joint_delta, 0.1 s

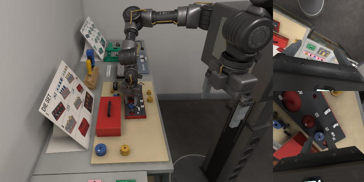R joints 86 36 -120 105 -59 -11 106, 462 -273 65, 0 0 -100, -78 63 0, 43. L joints 146 34 -121 136 -60 33 -171, 371 230 421, 0 0 -100, 0 100 0, 110. Torso joints 877. Base. Camera 713 523 755, -27 -76 -59, -95 32 2

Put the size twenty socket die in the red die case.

R536527497507489529406500 L500499500500500500501500 B500500500
